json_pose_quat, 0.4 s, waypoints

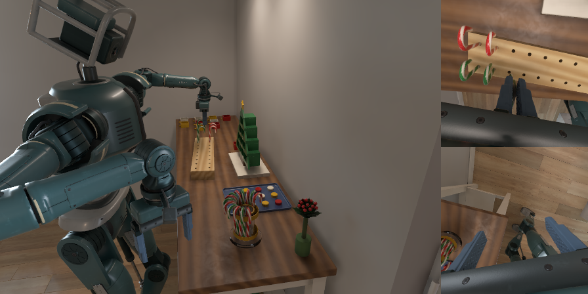R 301 -344 240, 0 0 -100, -77 -64 0, 96. L 276 633 187, -3 0 -100, 6 -100 0, 8. Base. Camera 458 -819 679, -6 91 -40, 100 6 -3
{"right": {"position": [0.301, -0.344, 0.240], "rotation": [0.001, -0.906, 0.423, -0.002], "gripper": 0.096}, "left": {"position": [0.276, 0.633, 0.187], "rotation": [0.000, -0.999, -0.032, 0.017], "gripper": 0.008}, "base": [0.000, 0.000, 0.000]}

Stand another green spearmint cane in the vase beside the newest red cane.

{"right": {"position": [0.302, -0.345, 0.240]}, "left": {"position": [0.289, 0.552, 0.296], "rotation": [-0.003, -0.990, 0.139, 0.017], "gripper": 0.005}}
